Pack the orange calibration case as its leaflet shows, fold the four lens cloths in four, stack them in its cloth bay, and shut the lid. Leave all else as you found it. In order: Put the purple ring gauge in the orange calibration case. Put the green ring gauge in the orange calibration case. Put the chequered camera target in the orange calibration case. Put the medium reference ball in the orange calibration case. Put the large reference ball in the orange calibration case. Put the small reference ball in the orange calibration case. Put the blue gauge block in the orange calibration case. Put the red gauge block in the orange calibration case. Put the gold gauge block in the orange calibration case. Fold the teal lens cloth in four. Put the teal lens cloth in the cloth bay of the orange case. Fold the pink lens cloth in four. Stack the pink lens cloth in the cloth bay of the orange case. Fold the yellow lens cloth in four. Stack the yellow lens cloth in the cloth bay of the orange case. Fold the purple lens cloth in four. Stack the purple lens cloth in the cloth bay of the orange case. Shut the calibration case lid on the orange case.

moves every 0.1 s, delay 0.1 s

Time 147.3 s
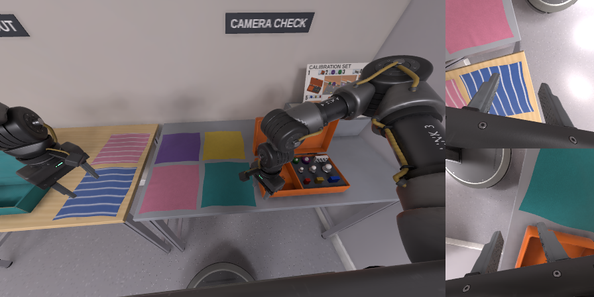C546 R535631318500600501449500586051e589536330 L396601307500600500459500409058e353520266 E495546

R500500507500504500500 L514507514e513489518
R499501513500507500500 L523512523500499500500e521489531
R499502517500509500500 L529516530500498500497
R499503518500510500500 L534519533
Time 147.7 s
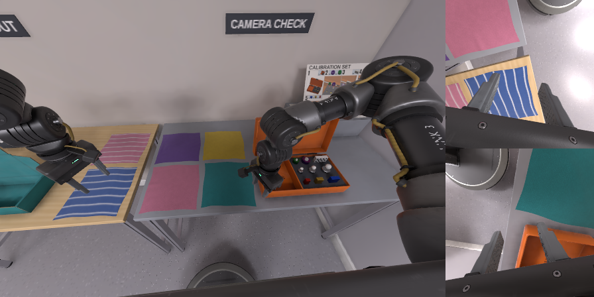C546 R535631321500600501454500589051e589537330 L402605313500600500460500408058e358517272 E495546

R499503517500510500500 L535520533
R498504516500510500500 L535520531501499500500
R497504516500511500500 L537520529501499500497
R497505516500511500500 L538521527501498500500e535509537
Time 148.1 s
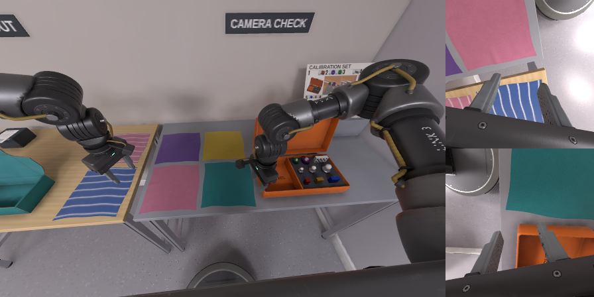C546 R534633328500600500467500594051e589538330 L415612326500600500462499408052e370519289 E495546

R498505517500510501500 L539522527e536510535
R498506516500510501500 L539523524500499499500e536513532
R498507516500510500500 L540523521500499499500
R497508515500510500500 L542523518500497500500
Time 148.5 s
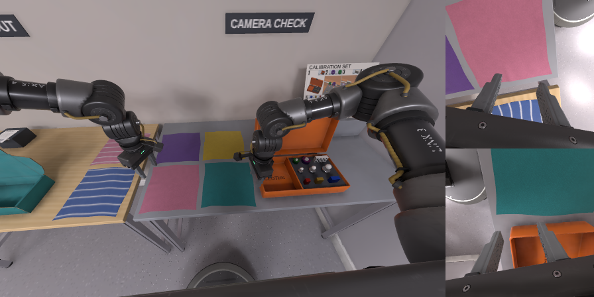C546 R533635334500600500481500598051e589540330 L430621335500600499463499407052e384523303 E495546

R497507515500510500500 L542523515501495500497
R497508515500509500500 L544522513501493500500
R497511515500508500500 L545520512501492500500
R496514516501506500500 L546519511500492500500e542516519
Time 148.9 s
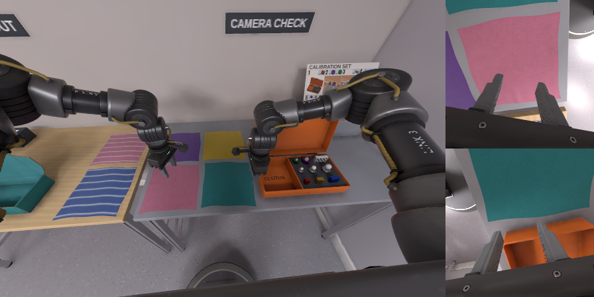C546 R532638340500600499493501600051e587543331 L447630341500600500470500405049e399530314 E495546

R495517517 L547519511500491500500e544517517
R494520516 L546519510500491500500e543517514
R494523514500501500500 L546520509501491499500e544521512
R496524511 L544522509501491499500e542521509
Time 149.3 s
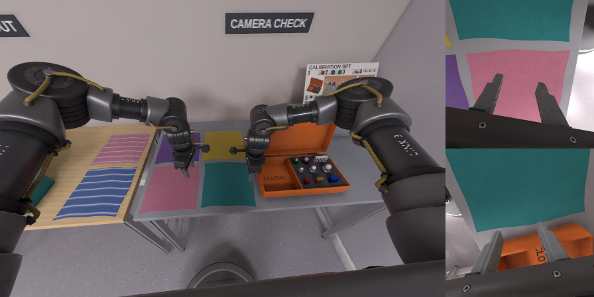C546 R530645347500600500497500600051e583548332 L465637345500600499482499402049e416537321 E495546

R497525509 L543525508501491500500
R498526505 L537531507500489500500
R499526502501501500500 L531536505500489500500
R500525500e496516500 L517540503500491500500
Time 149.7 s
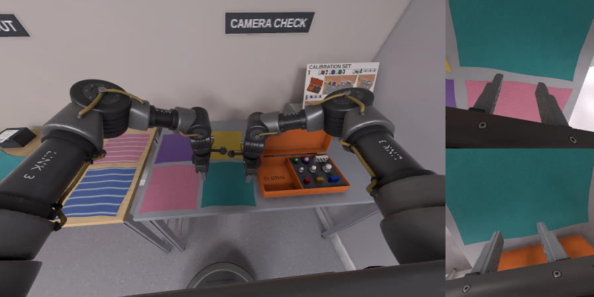C546 R529655350500600500498500600051e579555333 L481648349500600499495499400049e432546324 E495546

R499522500e495513500 L507540501
R499516500500500500500e496510500 L500532500
R499511499e497506500 L499523500
R501506499e499503500 L499511500
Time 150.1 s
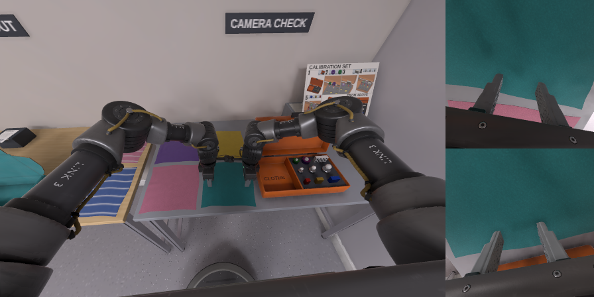C546 R529663350500600500499500600051e578560333 L484662349500600499501499400049e440558324 E495546

R501502500e500502500
R500500500
L500500500
hold
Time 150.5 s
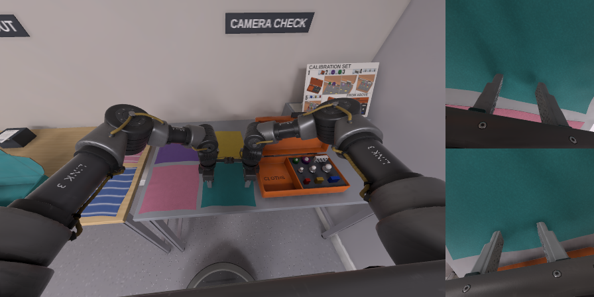C546 R529664350500600500499500600051e578561333 L484664349500600500501500400049e440561324 E495546

R500501500
R500502500 L500501500
R500503500 L500502500
R500503500 L500503500
R500503500 L500503500
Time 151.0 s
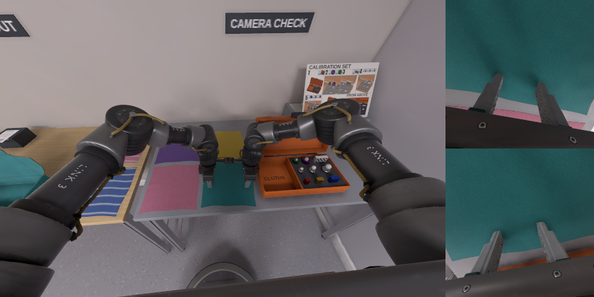C546 R529665350500600500499500600051e577562333 L484665349500600499501499400049e440561323 E495546

R500503500 L500503499
R500503500 L500503499
R500503499 L500503499
R500503499500500500497 L500503500
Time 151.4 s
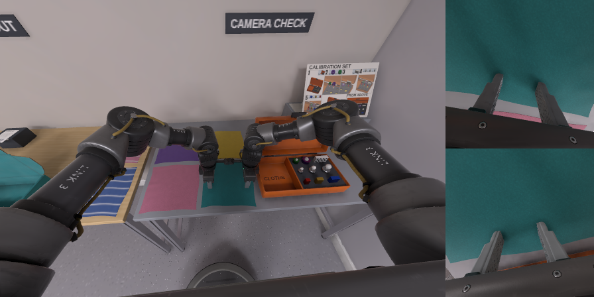C546 R529666350500600500499500600051e577563333 L484666349500600500501500400049e440562324 E495546

L499504500
R500503500500500500492 L499504500500500500494
L499503500
hold
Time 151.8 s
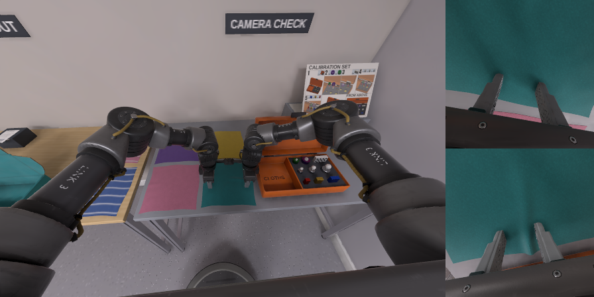C546 R529666350500600500499500600043e577563334 L484666350500600500501500400046e440562324 E495546

hold
R500503501500500500496 L500503500500500500495
hold
hold
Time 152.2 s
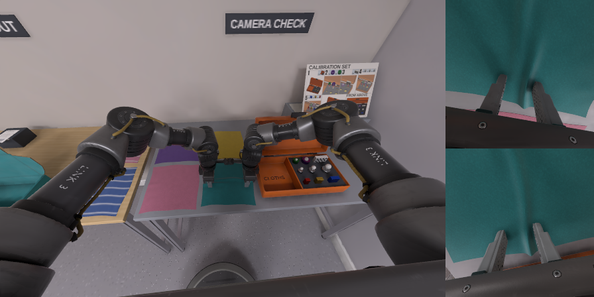C546 R529666350500600500499500600040e577563334 L484666349500600500501500400039e440562324 E495546

hold
R500503500500500500494 L500503501500500500495
hold
hold
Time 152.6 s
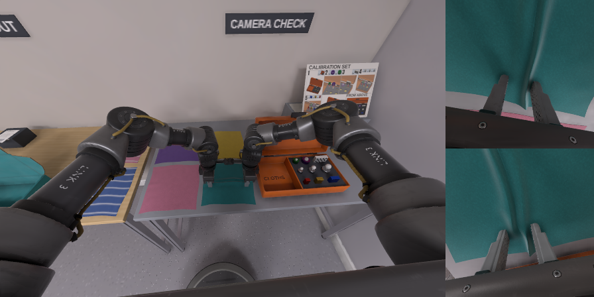C546 R529666350500600500499500600034e577563334 L484666349500600500501500400034e440562324 E495546

hold
R500503501500500500495 L499503500500500500495
hold
hold
hold
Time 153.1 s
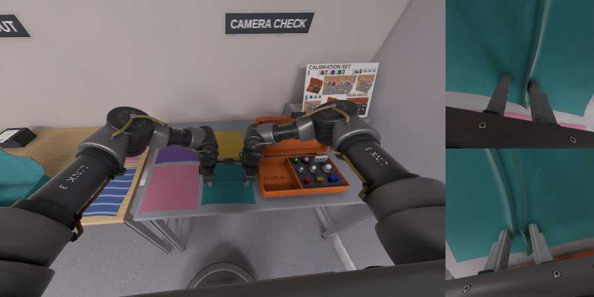C546 R529666350500600500499500600029e577563334 L484666349500600500501500400029e440562324 E495546

R501503500500500500495 L499504500500500500495
hold
L500503501
hold
R501503501500500500495 L499503501500500500494
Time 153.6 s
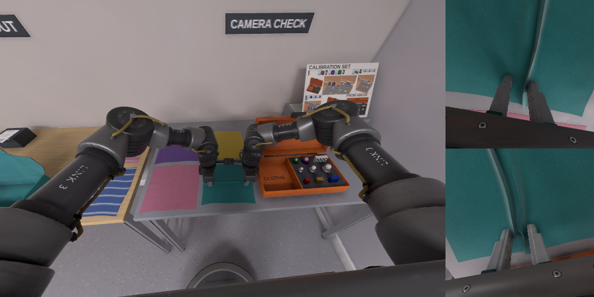C546 R529666350500600500499500600024e577563334 L484666349500600500501500400024e440562324 E495546

hold
hold
hold
R500504500500500500494 L499503500500499500495
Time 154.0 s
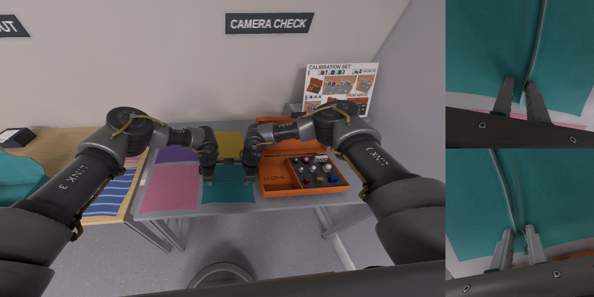C546 R529666350500600500499500600020e577563334 L484666349500600500501500400019e440562324 E495546

hold
R500503500
L500504501
R500503500500500500493 L500503501500500500493
R500503500500500500493
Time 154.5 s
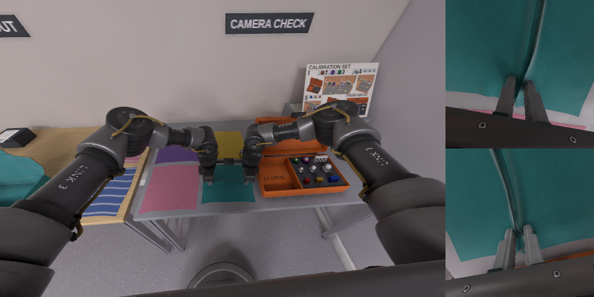C546 R529666350500600500499500600007e577563334 L484666349500600500501500400010e440562324 E495546

R501503501500500500504
hold
R501503500499500500495
hold
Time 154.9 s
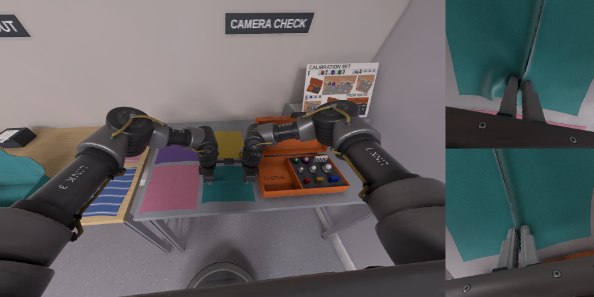C546 R529666350500600500499500600006e578563334 L484666349501600500501500400009e440562324 E495546

L499504500
R501504501
L499503500
hold
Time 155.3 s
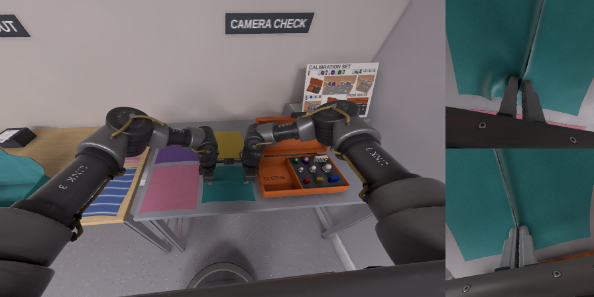C546 R529666350499600500499500600002e577563334 L484666349501600500501500400008e439562324 E495546

R501503500
L499504501
hold
L499503501
hold
R501504501
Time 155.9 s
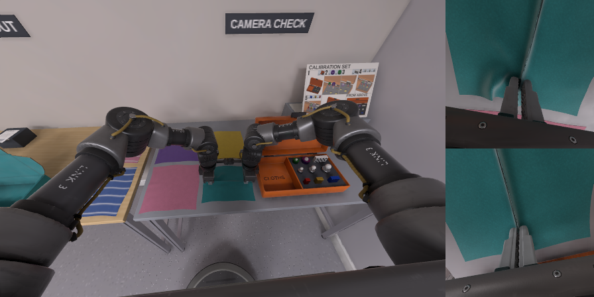C546 R529666350499600500499500600002e577563334 L484666349501600500501500400007e439562324 E495546

hold
R501503500 L499503501500500501495
hold
L499504501
hold
L499503500
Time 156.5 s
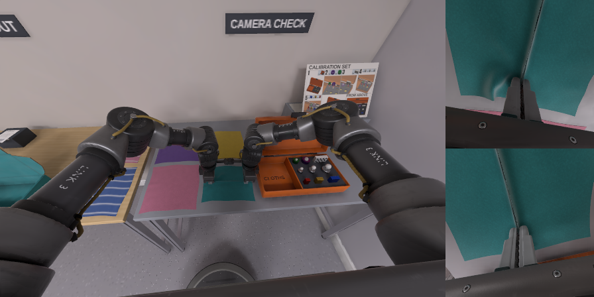C546 R529666350499600500499500600002e577563334 L484666349500600500501500400002e440562324 E495546

R501504501
hold
hold
hold
R502502500500500499500 L498501501499501500500
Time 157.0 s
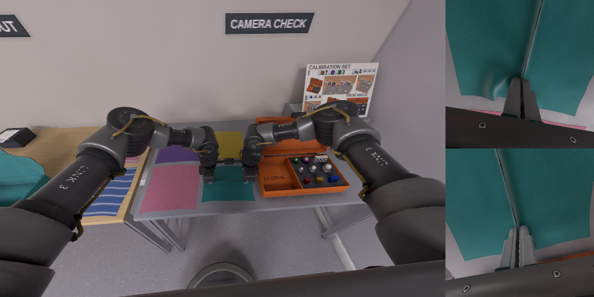C546 R529666350500600500499500600002e577563334 L484666349500600501501501400002e440562324 E495546

R502499501 L498499501
R502495501 L498495501
R502491500 L498491500
R502487499 L498486500
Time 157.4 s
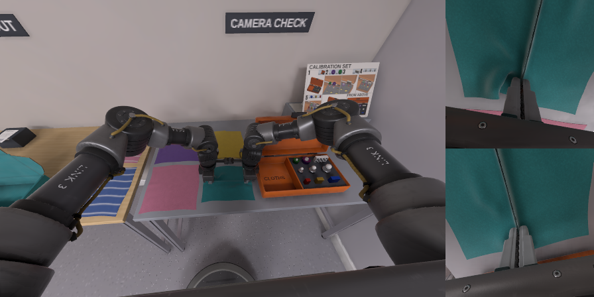C546 R529665350500600500499500600002e577562333 L484665349500600500500500400002e439562323 E495546

R502484499 L498484500
R502482500 L499482500
R502481500 L498481500
R502479500 L498479501
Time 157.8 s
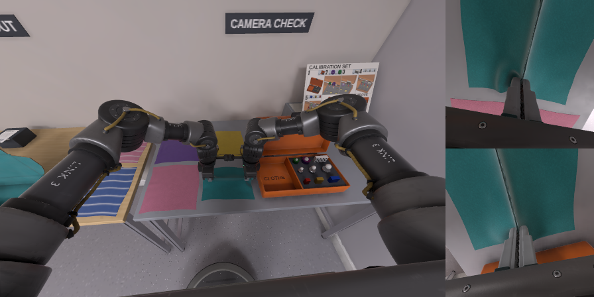C546 R529659350500600500499500600002e579559333 L484659349501600500500500400002e438558324 E495546

R502477500501501499500 L498478500
R501477500 L498477502
R501476501501502499500 L497476504500502501500
R501477503501503499500 L497477508501503501500
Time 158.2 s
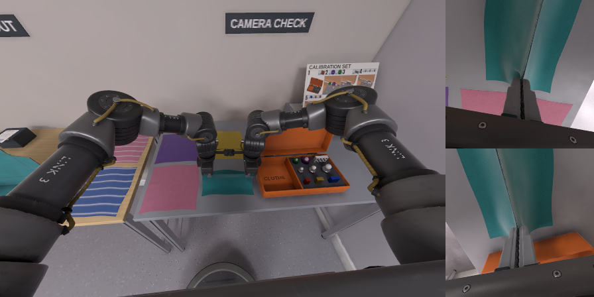C546 R529650350500600501500499600002e580553333 L484650350501600500500500400002e436552324 E495546

R500478504501505499500e499483499 L497478511502505500500
R500479505502506499500e499483499 L497479514502506500500e500482499
R499480505502507499500e499485499 L496480516502507500500e503482499
R499482505503508499500e500486499 L497481519503508501500
